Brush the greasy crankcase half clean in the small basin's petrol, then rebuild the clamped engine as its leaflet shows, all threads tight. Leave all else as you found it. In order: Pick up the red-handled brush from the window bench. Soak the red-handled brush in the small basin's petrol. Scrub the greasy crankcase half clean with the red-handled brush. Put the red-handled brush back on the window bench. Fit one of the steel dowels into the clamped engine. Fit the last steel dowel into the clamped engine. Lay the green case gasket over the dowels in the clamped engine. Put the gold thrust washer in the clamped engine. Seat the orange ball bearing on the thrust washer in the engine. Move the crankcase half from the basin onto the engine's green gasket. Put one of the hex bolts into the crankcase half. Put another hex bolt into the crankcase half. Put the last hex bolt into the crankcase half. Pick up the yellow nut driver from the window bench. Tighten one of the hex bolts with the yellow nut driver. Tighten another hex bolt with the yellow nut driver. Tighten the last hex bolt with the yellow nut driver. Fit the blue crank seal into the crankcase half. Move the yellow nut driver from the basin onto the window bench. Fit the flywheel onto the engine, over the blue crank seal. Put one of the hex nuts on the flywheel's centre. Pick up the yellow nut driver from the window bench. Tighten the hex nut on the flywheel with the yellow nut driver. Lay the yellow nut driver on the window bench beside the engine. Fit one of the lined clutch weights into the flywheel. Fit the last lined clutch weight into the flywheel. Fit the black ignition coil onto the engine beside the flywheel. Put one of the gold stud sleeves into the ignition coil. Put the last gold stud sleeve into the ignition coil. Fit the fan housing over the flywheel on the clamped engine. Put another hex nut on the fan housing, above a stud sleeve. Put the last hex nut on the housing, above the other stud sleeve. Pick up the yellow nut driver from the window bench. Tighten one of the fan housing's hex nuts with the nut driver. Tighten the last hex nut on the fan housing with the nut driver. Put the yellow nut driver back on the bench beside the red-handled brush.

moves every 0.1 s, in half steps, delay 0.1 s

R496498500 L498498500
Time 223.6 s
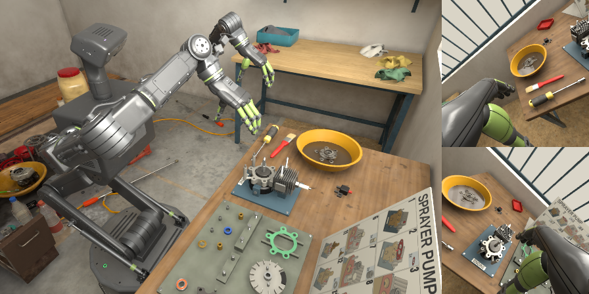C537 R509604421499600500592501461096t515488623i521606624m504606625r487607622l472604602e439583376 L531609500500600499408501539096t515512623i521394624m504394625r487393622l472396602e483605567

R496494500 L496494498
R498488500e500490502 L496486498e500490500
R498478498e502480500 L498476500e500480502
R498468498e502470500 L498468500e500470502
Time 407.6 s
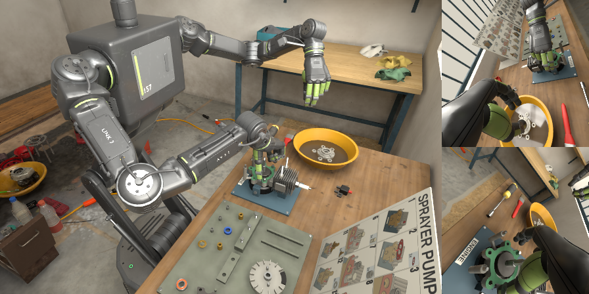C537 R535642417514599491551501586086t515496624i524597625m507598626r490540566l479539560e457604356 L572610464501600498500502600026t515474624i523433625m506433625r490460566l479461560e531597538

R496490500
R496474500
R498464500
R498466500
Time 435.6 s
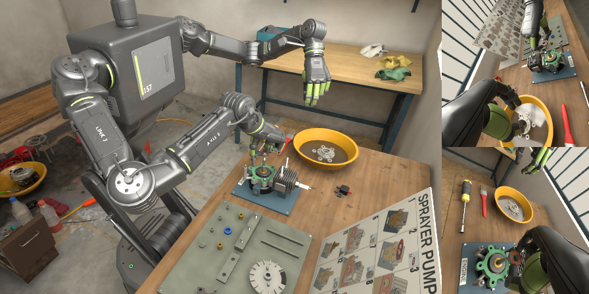C537 R533628415500600502590499544012t517528607i518565608m506545563r490542556l478542551e456600353 L572611464501600498500502600026t515474624i523433625m506433625r490460566l479461560e531597538

hold
hold
hold
hold
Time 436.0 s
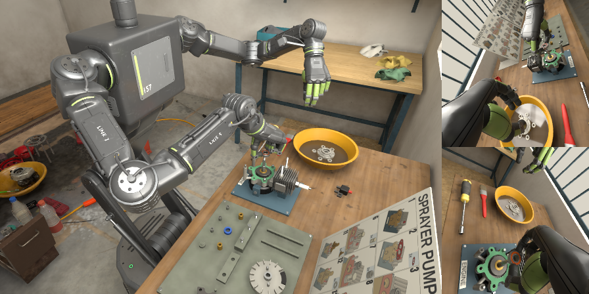C537 R533629415501600502590498544012t517528607i518565608m506545563r490542556l478542551e456600353 L572610463501600498500502600026t515474624i523433625m506433625r490460566l479461560e531597538

hold
R496498498
hold
hold
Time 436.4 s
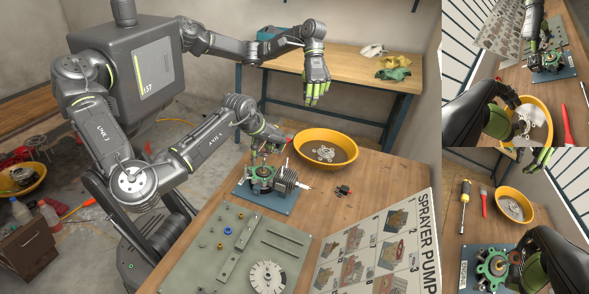C537 R533629415501600502590498544012t517528607i518565608m506545563r490542556l478542551e456600353 L572610464501600498500502600026t515474624i523433625m506433625r490460566l479461560e531597538

hold
R494508499
R494518499
R494524499
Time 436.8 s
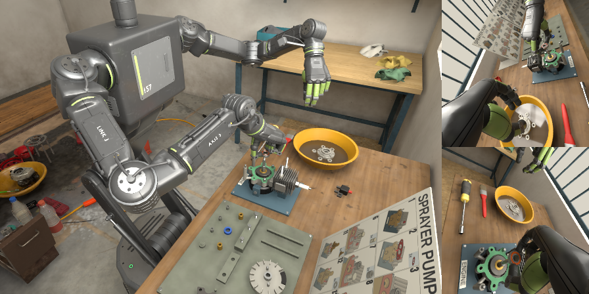C537 R533630415501600502590498544012t517528607i518565608m506545563r490542556l478542551e455600353 L572610464501600498500502600026t515474624i523433625m506433625r490460566l479461560e531597538

R496524500
R498528500t499504498r500501499
R498530500
R496518500
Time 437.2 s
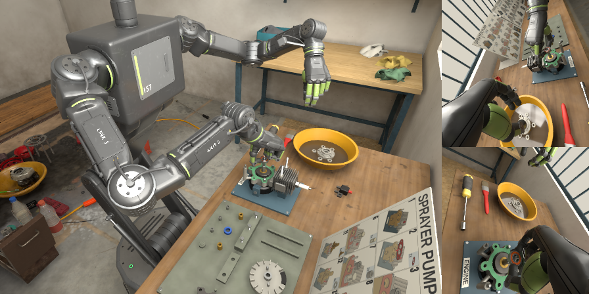C537 R533636415501600502590498544012t517528607i518565608m506545563r490542556l478542551e454603353 L572610464501600498500502600026t515474624i523433625m506433625r490460566l479461560e531597538

R496504500
hold
hold
hold
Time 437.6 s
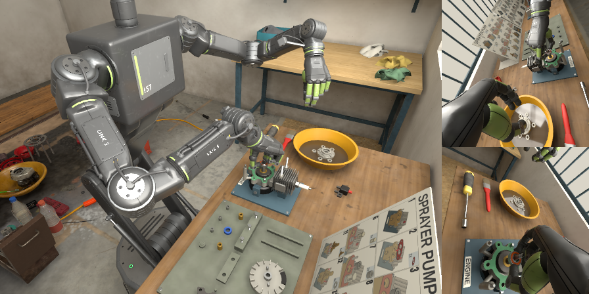C537 R532639415501600502590498544012t516528607i518565608m506545563r490543555l478542551e453605354 L572610464501600498500502600026t515474624i523433625m506433625r490460566l479461560e531597538

R500498500
hold
R498500500
hold
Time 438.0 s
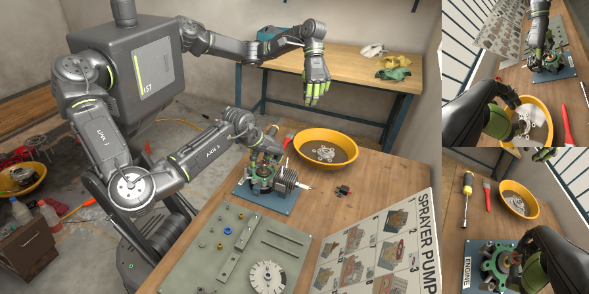C537 R533639415501600502590498544012t516528607i518565608m506545563r490543555l478542551e453605354 L572610464501600498500502600026t515474624i523433625m506433625r490460566l479461560e531597538

R496500502
R496500500t501504498i501492496
R496500500
R496500498
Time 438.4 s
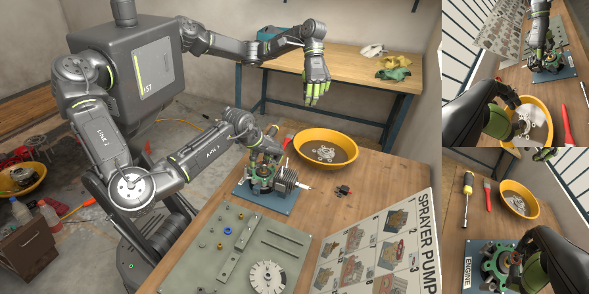C537 R533639415501600502590498544012t516528607i518565608m506545563r490543555l478542551e453605354 L572610464501600498500502600026t515474624i523433625m506433625r490460566l479461560e531597538

R498500498
R498502500
hold
hold
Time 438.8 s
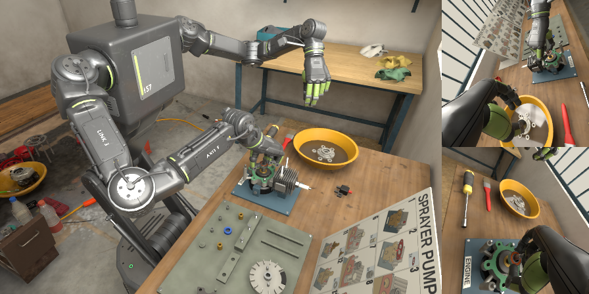C537 R533640415501600502590498544012t517528607i518565608m506545563r490543555l478542551e453605354 L572610464501600498500502600026t515474624i523433625m506433625r490460566l479461560e531597538

hold
R498508500
R498518500
R496518500
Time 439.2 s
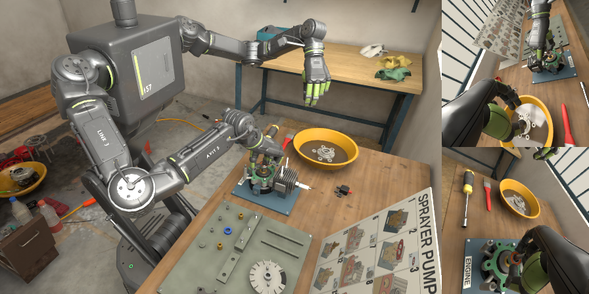C537 R533641415501600502590498544012t517528607i518564608m506545563r490543555l478542551e453605354 L572610463501600498500502600026t515474624i523433625m506433625r490460566l479461560e531597538

R498514500
hold
Rt501504498i501494497
R496498502
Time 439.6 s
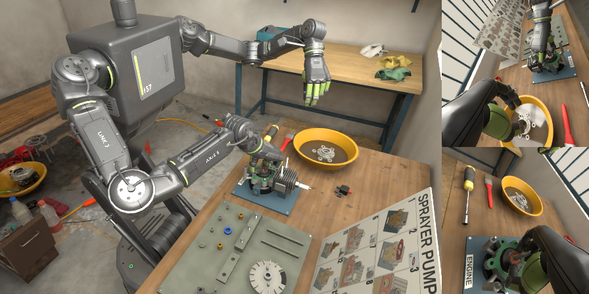C537 R533644415501600502590498544012t517528607i518564607m506545563r490543555l478542551e452607355 L572610463501600498500502600026t515474624i523433625m506433625r490460566l479461560e531597538

Ri501494498
Rt501503498i501495498
Rt500501500i500498500
Rt500499500i500501500
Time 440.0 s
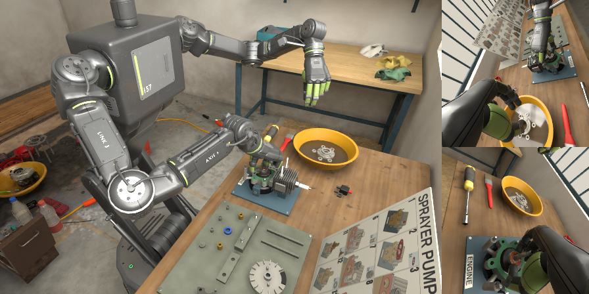C537 R533644415501600502590498544012t517528607i518565608m506545563r490543555l478542551e452607355 L572610463501600498500502600026t515474624i523433625m506433625r490460566l479461560e531597538

Rt500496501i500503500
Rt499495500i499505499
Rt499494500i499506500m500499505r500498504l500499504
Rt500497499m500499506r500499503l500499503
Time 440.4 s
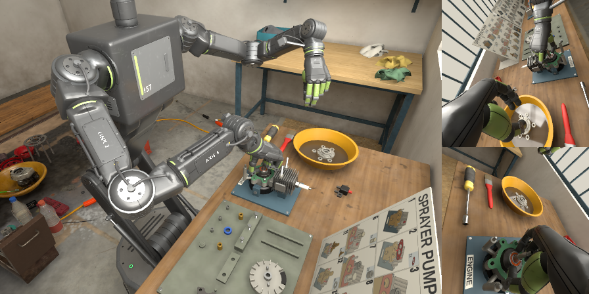C537 R533644415501600502590498544018t517524608i517568608m506545563r490543555l478542551e452607355 L572610464501600498500502600026t515474624i523433625m506433625r490460566l479461560e531597538

Ri500502500m500499511r500498506l501498506
Rt500501500m500500509r500499504l501499503
Rt500501500m500502508l500500503
Rm500501506r500500502l500500502
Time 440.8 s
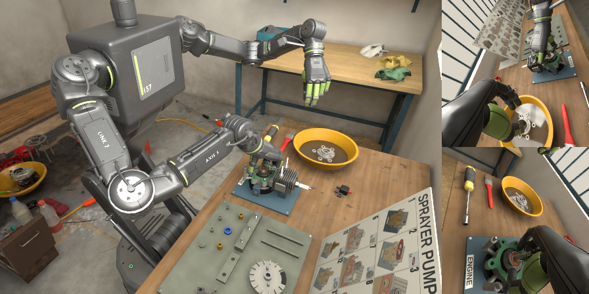C537 R533644415501600502590498544022t516521607i517572608m506543573r490540562l479539557e452607355 L572610464501600498500502600026t515474624i523433625m506433625r490460566l479461560e531597538

Rr500500502
Rm500500502r500500502
R498494498m500501501r500500502l501500501
R498476498m500501500r500500502
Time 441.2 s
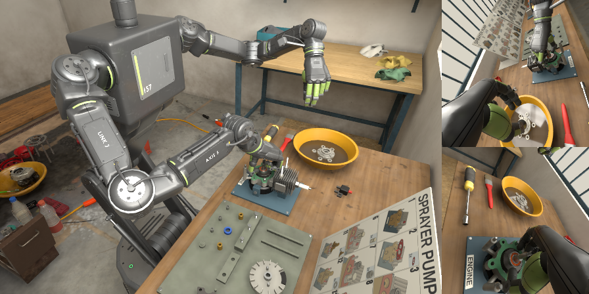C537 R533644416501600502590498544021t516522607i517572608m506544579r490540564l478539558e452607355 L572610464501600498500502600026t515474624i523433625m506433625r490460566l479461560e531597538

R498456498m500501499
R498448498
R498452498m500499496
R496472498
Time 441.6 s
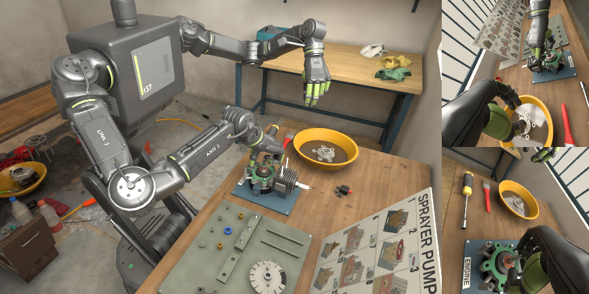C537 R533637415501600502590498544022t516522607i517572608m506545578r490540566l479539559e454604354 L572610464501600498500502600026t515474624i523433625m506433625r490460566l479461560e531597538

hold
R498498500
R498498500
L498500500500496500500t500507500i500493500m500493500
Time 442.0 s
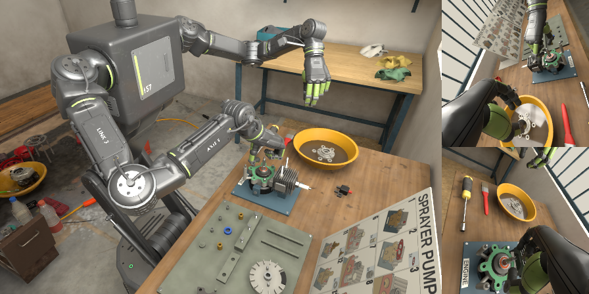C537 R533633415501600502590498544021t516522607i517572608m506544575r490540566l479539559e455602353 L572610463501600498500502600026t515474624i523433625m506433625r490460566l479461560e531597538

L506508497500476500500t500519500i500481500m500481500
L515518491502452500500t500527500i500473500m500473500
L519524490502438500500
L519528490500434500500
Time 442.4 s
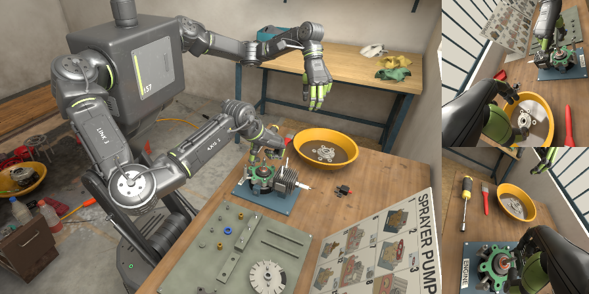C537 R533633415501600502590498544021t516522607i517572608m506544575r490540566l479539559e455602353 L574613463501600499481501598063t515491625i523414625m506414626r490460566l479461560e530598540

L521528488500432498500i500498500
L521528488500430500500
L521528488500432500500
L523528488500432500500
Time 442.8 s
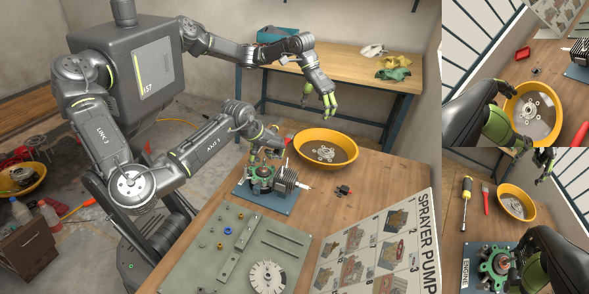C537 R533633415501600502590498544021t516522607i517572608m506544575r490540566l479539559e455602353 L580620461500600500435501576083t515502624i523404625m506404625r490460566l479461560e529601539

L521528488500432500500
L521526490502432498500
L521528490502430498500
L521530490500430500500
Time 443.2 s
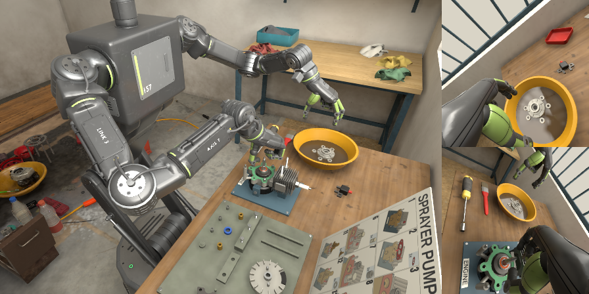C537 R533633415501600502590498544021t516522607i517572608m506544575r490540566l479539559e455602353 L585626458500600500406500533083t515502624i523404625m506404625r490460566l479461560e530606531

L519530490500432500500
L517530490502432500500
L517532492502430500500
L515532493500430500500
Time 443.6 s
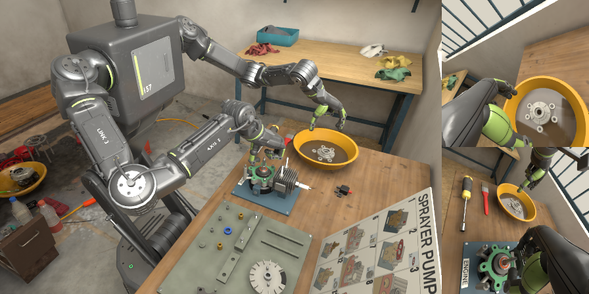C537 R533633415501600502590498544021t516522607i517572608m506544575r490540566l479539559e455602353 L590634456500600500402500480083t515502624i523404625m506404625r490460566l479461560e531611516

L513532493500432500500
L513534495500432500500
L509536495500432500500
L504538496502434500500
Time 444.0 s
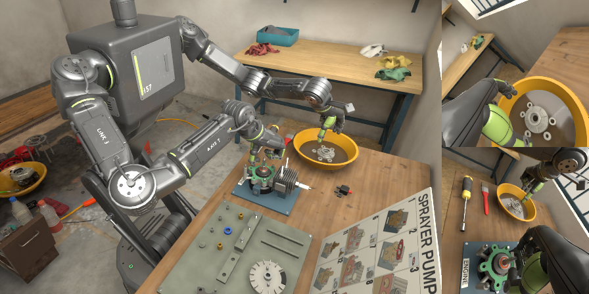C537 R533633415501600502590498544021t516522607i517572608m506544575r490540566l479539559e455602353 L594642455500600499426499433083t515502624i523404625m506404625r490460566l479461560e530612499

L502538498502448500500
L500536500500466498500
L498522502500484498500
hold
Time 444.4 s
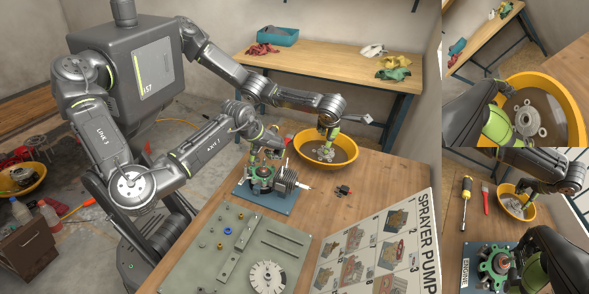C537 R533633415501600502590498544021t516522607i517572608m506544575r490540566l479539559e455602353 L595651454499600500457500410083t515502624i523404625m506404625r490460566l479461560e529610486

hold
hold
L498498500
hold
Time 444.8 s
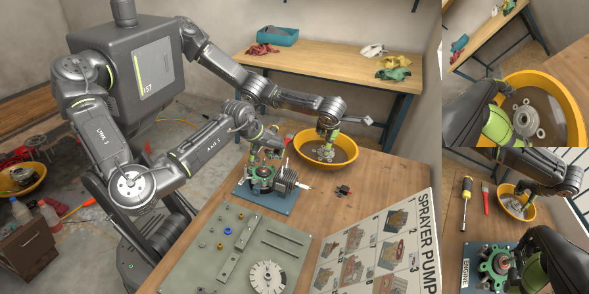C537 R533633415501600502590498544021t516522607i517572608m506544575r490540566l479539559e455602353 L595652455500600500459500409083t515502624i523404625m506404625r490460566l479461560e529610485

L498504500
L498518498
L498528498
L498526498
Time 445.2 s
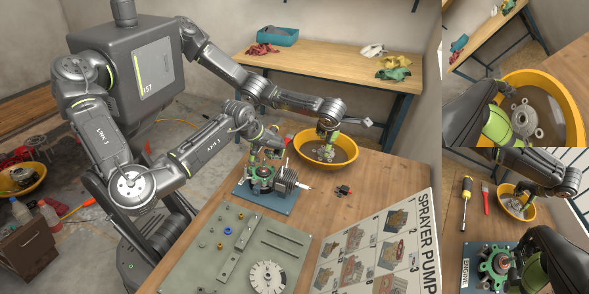C537 R533633415501600502590498544021t516522607i517572608m506544575r490540566l479539559e455602353 L595654454500600500459500409083t515502624i523404625m506404625r490460566l479461560e529610485

L498518500
hold
hold
hold
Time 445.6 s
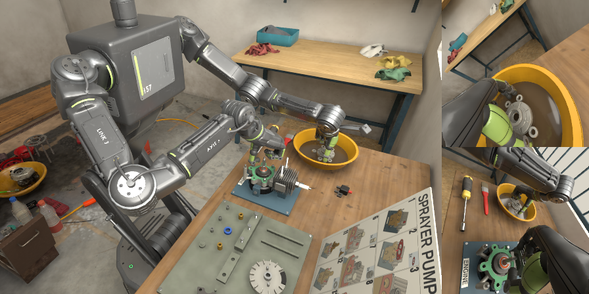C537 R533633415501600502590498544021t516522607i517572608m506544575r490540566l479539559e455602353 L595658454500600500459500409083t515502624i523404625m506404625r490460566l479461560e528611484

hold
hold
L498496504
hold
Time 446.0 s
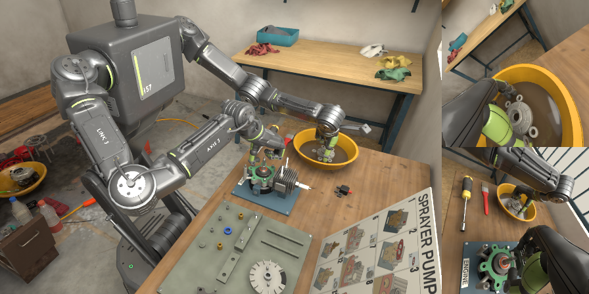C537 R533633415501600502590498544021t516522607i517572608m506544575r490540566l479539559e455602353 L595658454500600500459500409083t515502624i523404625m506404625r490460566l479461560e528611484

hold
hold
Lt500494500i500506500m500505500
hold
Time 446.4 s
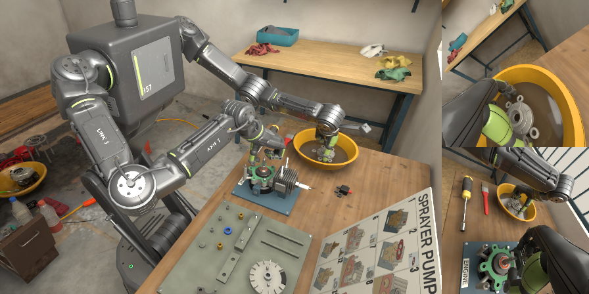C537 R533633415501600502590498544021t516522607i517572608m506544575r490540566l479539559e455602353 L595658454500600500459500409083t515502624i523404625m506404625r490460566l479461560e528611484

Lt500494500i500506500m500505500
Lt500499500i500506500m500505500
Lt500501500i500506500m500505500
Lt500498500i500501500m500501500
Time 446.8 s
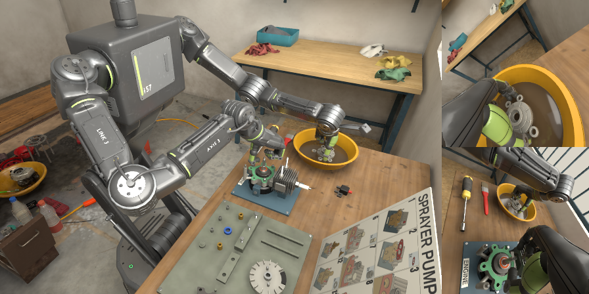C537 R533633415501600502590498544021t516522607i517572608m506544575r490540566l479539559e455602353 L595658454500600500459500409072t515497624i523412625m506410625r490460566l479461560e528611484

Lt500488501i500503501m500503500r500500499l500500499
Lt500488501r500499498l500500498
Li500504500r500500497l500500497
Lt500490500m500504500r500500497
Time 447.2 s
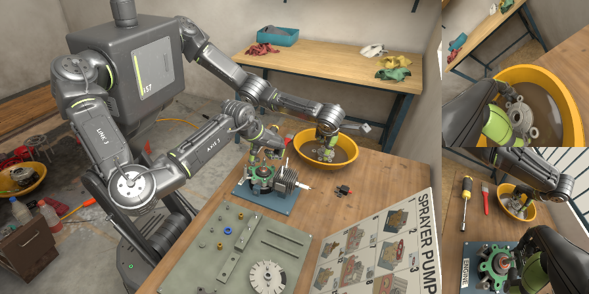C537 R533633415501600502590498544021t516522607i517572608m506544575r490540566l479539559e455602353 L595658454500600500459500409068t515496625i523413626m507411625r490460565l479460559e528611484

Lt500489500i500505500r500500497l500500498
Lt500487500m499505500r500499498l500499498
Lt500486500i500506500r500499498
Lt501485499m499506499r500499498l501499498
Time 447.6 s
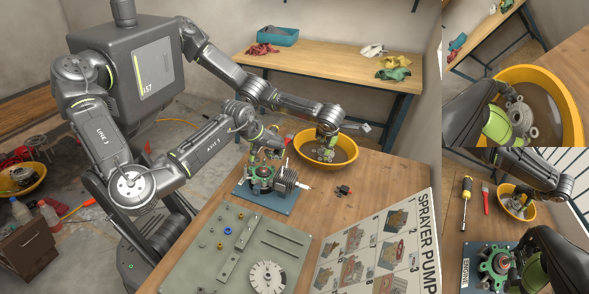C537 R533633415501600502590498544021t516522607i517572608m506544575r490540566l479539559e455602353 L595658454500600500459500409068t515495625i523414626m507412626r490460561l478460556e528611484

hold
Lt501483499i500508500m500507499r500499498
Lt501481499i500510499m500508499l500500499
Lt501480499i500511499m499509499r500499498l500500499
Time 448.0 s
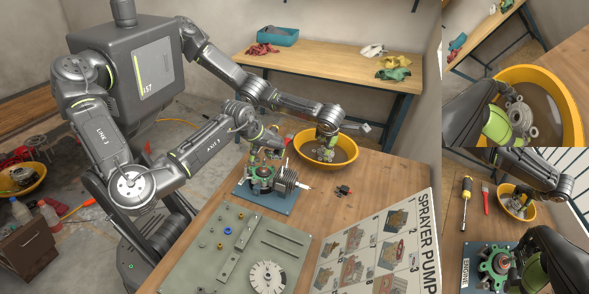C537 R533633415501600502590498544021t516522607i517572608m506544575r490540566l479539559e455602353 L595658454500600500459500409066t515494624i523413626m507413625r490459559l479459554e528611484

Lt501478498i500512499m499508499l500500499
Lt501477498i500513500m499509499l500500499
L498492502t501475498r500499499
L498482502500500500500
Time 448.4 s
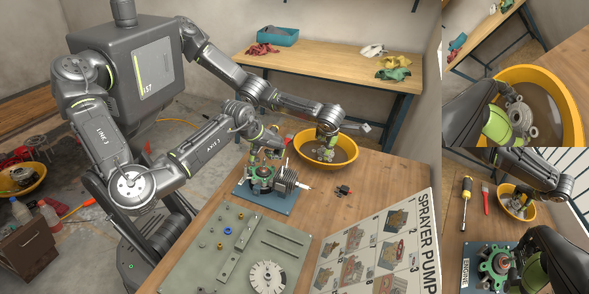C537 R533633415501600502590498544021t516522607i517572608m506544575r490540566l479539559e455602353 L595658454500600500459500409064t515493624i523414625m508416625r490458558l478459552e528611484

L498468500e510486505
L498456500i500515499m498508499r500500499l500499499
L498460502
hold
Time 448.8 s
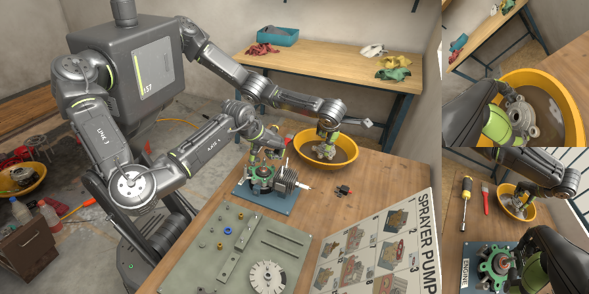C537 R533633415501600502590498544021t516522607i517572608m506544575r490540566l479539559e455602353 L595653454500600500459500409063t514492625i523412626m508416625r490457557l478459552e530609486

L496492500
L498496500
hold
hold
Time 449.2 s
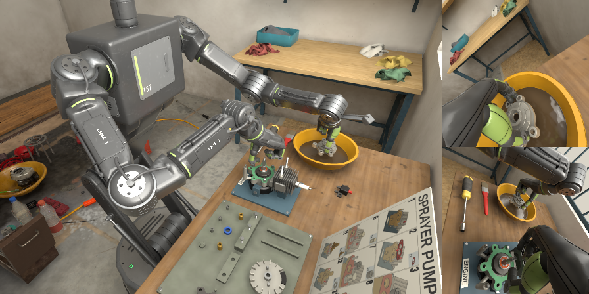C537 R533633415501600502590498544021t516522607i517572608m506544575r490540566l479539559e454602353 L595650454500600500459499409062t514492625i522413625m508417625r490457556l478458551e530609486

Le506492501
Le515482510
Le521474514
L498496502e523470514
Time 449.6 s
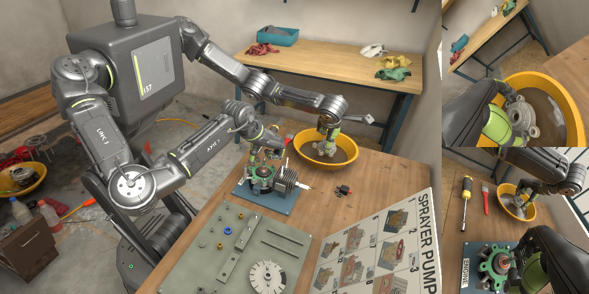C537 R533634415501600502590498544021t516522607i517572608m506544575r490540566l479539559e454602353 L595650454500600500459500409062t514492625i522413625m508417625r490457556l478458551e531607487

Le521470514
Le519468510
Le517466508
L496496500e517464506
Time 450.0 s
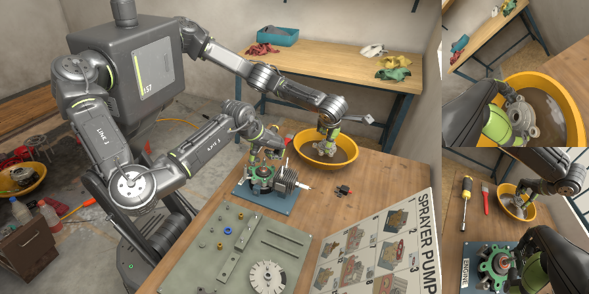C537 R533633415501600502590498544021t516522607i517572608m506544575r490540566l479539559e455602353 L595650454500600500459500409062t514492625i522413625m508417625r490457556l478458551e536601491

L496498502e516468506
Le516464502
Le514462497
Le513462495
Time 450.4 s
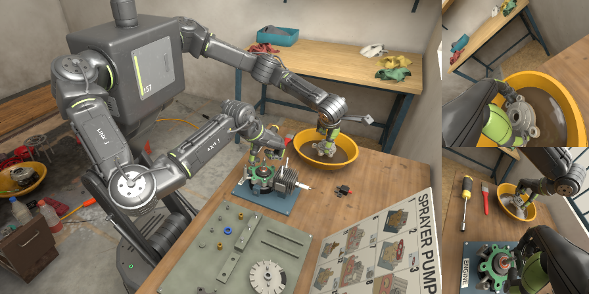C537 R533634415501600502590498544021t516522607i517572608m506544575r490540566l479539559e455603353 L595651454500600500459500409062t514492625i522413625m508417625r490457556l478458551e539594493

L496496502500500502500e511464493
Le509464493
Le507462491
Le505462488
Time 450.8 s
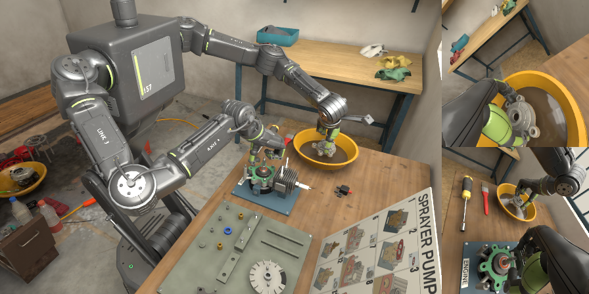C537 R533634415501600502590498544021t516522607i517572608m506544575r490540566l479539559e455602353 L595650454500600500459500409062t514492625i522413625m508417625r490457556l478458551e542585493

L498496500e504462484
Le502462482
L498496502500498500500e500466482
R495486491 L490482497e499466488
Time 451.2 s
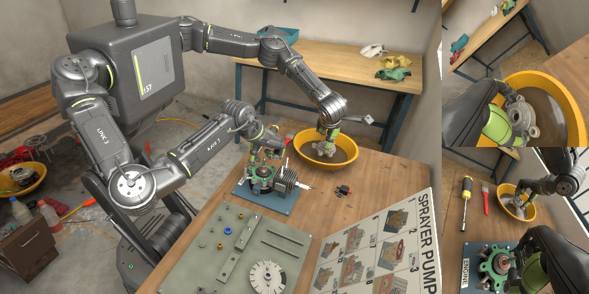C537 R533633415501600502590498544021t516522607i517572608m506544575r490540566l479539559e454602353 L595650454500600499458499409062t514492625i522413625m508417625r490457556l478458551e543577491

R492462479500498500500 L477456488500502500500e502460498
R484450458 L456440475
R475454433500496500500e488486485 L433442463502502500500e498460496
R472458417500496500500e452470457 L420446454502504500500e496462483
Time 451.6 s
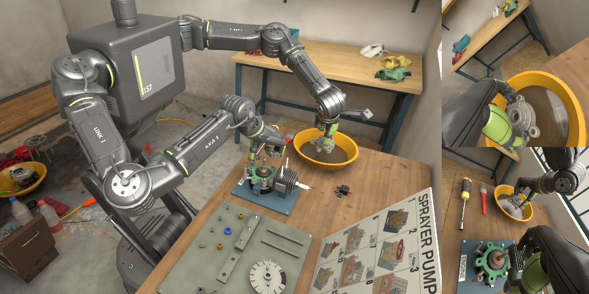C537 R531627410501600502589498545021t516522607i517572608m506544575r490540566l479539559e453599350 L591643452500600499458499409062t514492625i522413625m508417625r490457556l478458551e544568491

R469466410502496500500 L415452449500504502500e494468479
R469468408500496500500 L413454447500504502500
R469472412500494502500 L413456449
R473468413500494500500 L415454449500502500500e486468458
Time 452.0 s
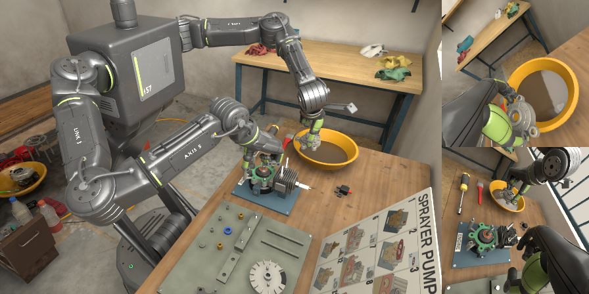C537 R525620391501600502588498547021t516522607i517572608m506544575r490540566l479539559e441594341 L573633441500600500456500410062t514492625i522413625m508417625r490457556l478458551e543560488

R473472413500496500500 L415458449500504502500e481460452
R474474421500496500500 L415460449e479470452
R476478435 L413464449500504502500e475476447
R486484460 L413472449500504500500e468470440
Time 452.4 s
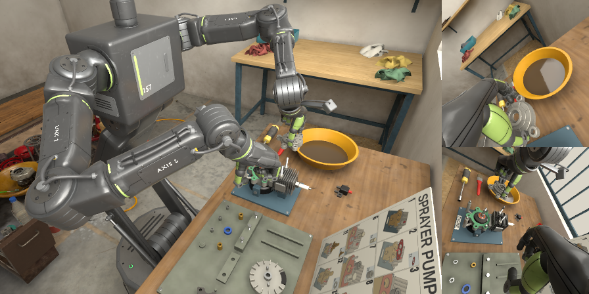C537 R519614371501600502586498551021t516522607i517572608m506544575r490540566l479539559e430589336 L554624429500600500454500411062t514492625i522413625m508417625r490457556l478458551e539553479

R493492485500500502500 L413486451e464480436
L428508460500502500500
L454532475
L477536490500502502500
